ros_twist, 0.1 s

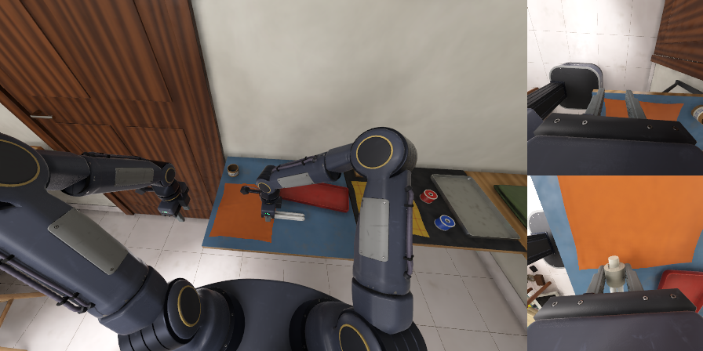R 424 19 61, 0 0 -100, 100 -1 0, 34. L 370 328 121, 0 0 -100, 100 -4 0, 38. Base. Camera 50 8 746, 64 5 -77, 8 -100 0

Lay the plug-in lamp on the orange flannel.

right_twist: {linear: {x: 0.028, y: 0.218, z: -0.026}, angular: {x: 0.00, y: 0.00, z: 0.00}}
right_gripper: {position: 0.030}
left_twist: {linear: {x: 0.000, y: 0.000, z: 0.000}, angular: {x: 0.00, y: 0.00, z: 0.00}}
left_gripper: {position: 0.038}
cmd_vel: {linear: {x: 0.000, y: 0.000}, angular: {z: 0.00}}
